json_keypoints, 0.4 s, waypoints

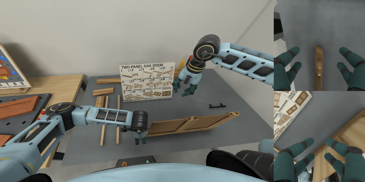R 403 -270 299, -1 0 -100, -70 -71 0, 21, tips 19 -18 131, 19 19 131, -19 19 131, -19 -18 131. L 270 -39 85, 4 -2 -100, 100 1 4, 79, tips 18 48 131, 19 -47 131, -19 -47 131, -19 47 131. Base. Camera 129 -10 667, 62 -6 -78, -10 -99 0
{"right": {"points": [403.9, -270.5, 419.0, 417.5, -255.8, 299.0, 388.9, -285.0, 299.1], "thumb": [18.6, -18.3, 131.0], "index": [18.6, 18.8, 130.8], "middle": [-18.6, 18.7, 131.2], "ring": [-18.6, -18.4, 130.9]}, "left": {"points": [266.2, -36.6, 205.0, 319.9, -38.6, 86.9, 220.9, -39.2, 83.4], "thumb": [18.2, 47.9, 131.3], "index": [18.6, -47.3, 131.2], "middle": [-18.6, -47.4, 131.5], "ring": [-18.6, 47.4, 131.1]}, "base": [0.0, 0.0, 0.000]}

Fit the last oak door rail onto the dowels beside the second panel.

{"right": {"points": [404.0, -270.6, 418.9, 417.6, -255.9, 298.9, 388.9, -285.3, 299.0], "index": [18.6, 19.7, 130.7], "middle": [-18.6, 18.9, 131.2], "ring": [-18.6, -18.6, 131.0]}, "left": {"points": [269.5, -33.8, 217.9, 323.9, -35.8, 99.8, 223.7, -36.4, 96.3], "thumb": [18.3, 48.3, 131.2], "middle": [-18.6, -48.3, 131.3], "ring": [-18.6, 48.3, 131.0]}, "base": [-0.1, -0.2, 0.000]}
